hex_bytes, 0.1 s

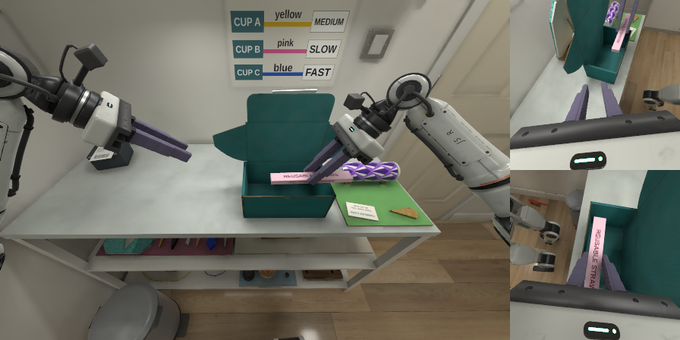R 157 335 340, -53 85 -2, -1 1 100, 31. L -173 245 329, 60 73 32, 48 0 -88, 30. Base. Head -4 43. Camera 499, 0 68 73, 100 0 0

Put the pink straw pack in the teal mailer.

8FA80289F800800800C50800800800800800800C45800800800800800
